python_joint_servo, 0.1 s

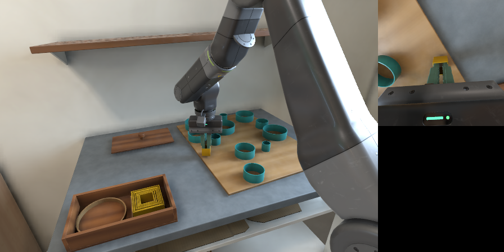R joints -16 42 83 0 55 39, 577 80 36, -1 0 -100, 39 92 0, 7. Torso joints 437. Base. Camera -43 304 437, 88 -23 -42, -28 -96 -5
arm.servo_j([-0.278, 0.740, 1.445, 0.001, 0.961, 0.679])
arm.gripper.move(0.007)
torso.move(0.437)
base.move(0.000, 0.000, 0.000)

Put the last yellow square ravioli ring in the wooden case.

arm.servo_j([-0.281, 0.704, 1.429, 0.001, 1.014, 0.681])
arm.gripper.move(0.010)
